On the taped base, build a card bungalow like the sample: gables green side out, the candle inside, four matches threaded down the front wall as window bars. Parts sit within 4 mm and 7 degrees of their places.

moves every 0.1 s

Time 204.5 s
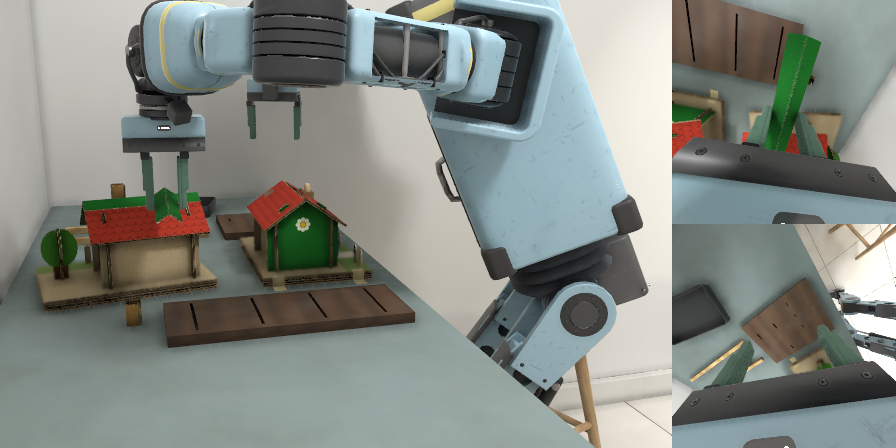C514 R466547632500600500599500489089e522493686 L442554493499600500404499473034e492498431

L540494553
L539496552500499499500
L539496553
L539496553e478492530
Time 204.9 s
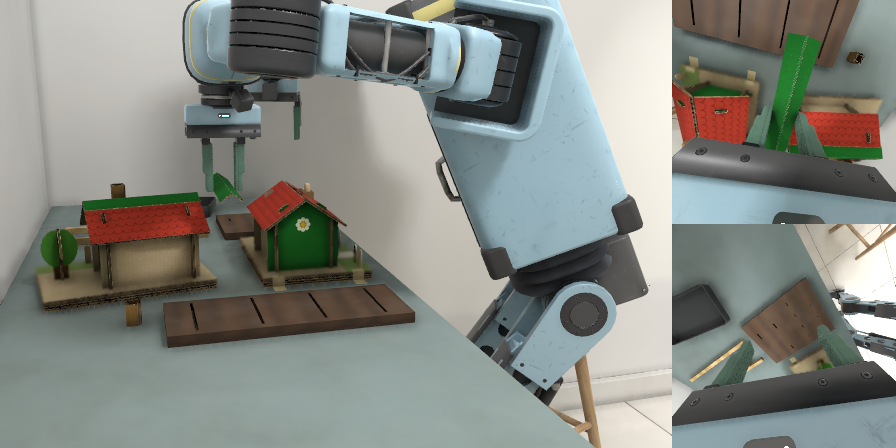C514 R466547632500600500599500489089e522493686 L459553515499600500404499472034e484496440

L540497553e477488537
L539496553
L535497547
L531499541
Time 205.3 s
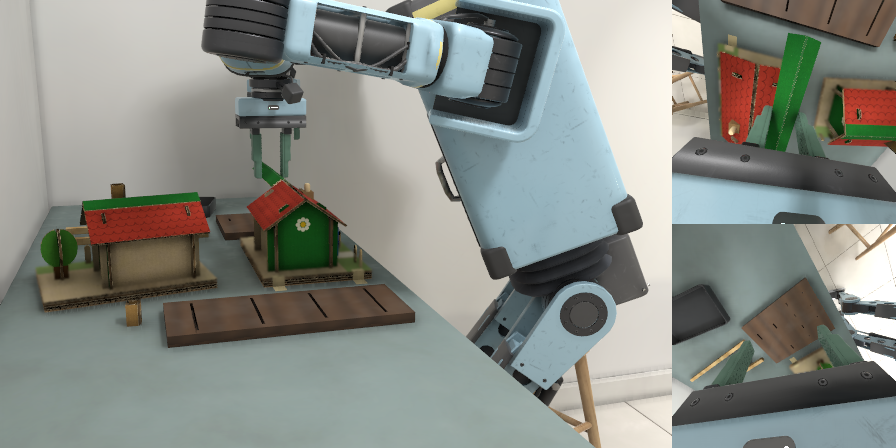C514 R466547632500600500599500489089e522493686 L475551537499600500404499472034e474491457

L526503534
L520507527
L512510516
L506512507500499500500
